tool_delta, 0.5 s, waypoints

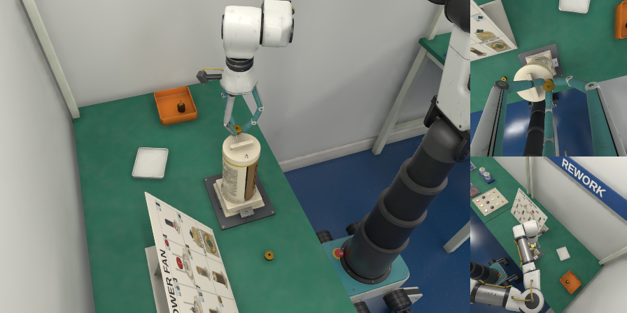R 25 710 670, 0 100 0, 44 0 90, 18, tips 0 -15 198, 13 9 199, -13 8 199. Base. Camera 979, 2 78 63, 100 -3 0

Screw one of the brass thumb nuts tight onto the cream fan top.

R500500503501500500501t500523491i468482484m530481485 B500500500
